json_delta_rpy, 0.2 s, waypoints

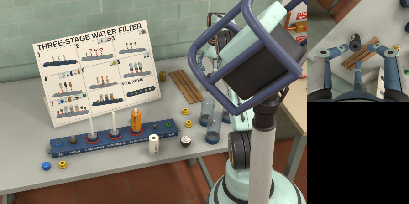R 211 -631 119, 0 1 -100, 56 83 1, 52, tips 0 -34 146, 29 17 146, -29 17 147. Base. Camera -3 930 1266, 23 -72 -65, -95 -30 1

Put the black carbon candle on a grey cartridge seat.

{"arm": {"position": {"x": -3.3, "y": -9.4, "z": -4.0}, "rotation": {"roll": 0.0, "pitch": 0.2, "yaw": 0.1}, "grip": 0.37, "thumb": {"thumb_x": 0.0, "thumb_y": -0.3, "thumb_z": 0.0}, "index": {"index_x": -0.7, "index_y": 0.2, "index_z": -0.5}, "middle": {"middle_x": 0.1, "middle_y": -0.4, "middle_z": -0.6}}, "base": {"forward": 0.0, "left": -0.2, "turn_left": 0.1}}
